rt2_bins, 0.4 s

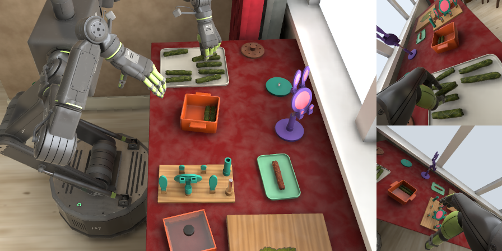R 299 -291 321, -1 0 -100, 100 -7 -1, 96, tips 15 -12 123, 21 106 124, 4 106 125, -13 107 122, -28 104 102. L 477 144 73, -4 9 -99, -41 91 10, 5, tips 15 -33 124, 16 -61 125, 6 -44 65, -10 -41 58, -21 -41 53. Base. Camera 468 -1131 1142, -3 65 -76, 100 4 0

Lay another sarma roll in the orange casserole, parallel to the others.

0 128 128 128 128 128 128 0 128 128 128 128 128 128 128 128 128 128 128 128 128 128 128 118 39 145 149 139 215 255 129 128 128 128 128 128 128 128 128 128 127 127 128 128 128 128 128 128
